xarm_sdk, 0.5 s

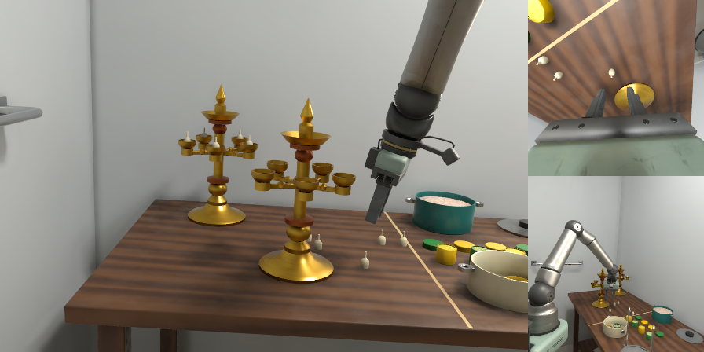R 488 -191 115, 20 10 -97, -41 91 0, 39. Base. Camera -4 566 376, 71 -67 -23, -68 -73 5
arm.set_servo_cartesian([488.2, -191.4, 114.7, 179.7, 12.9, -156.0])
arm.set_gripper_position(301)
base.move(0.0, 0.0, 0.0)

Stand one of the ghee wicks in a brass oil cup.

arm.set_servo_cartesian([501.0, -197.5, 77.4, 180.1, 10.1, -151.8])
arm.set_gripper_position(231)
base.move(0.0, -0.1, 0.0)
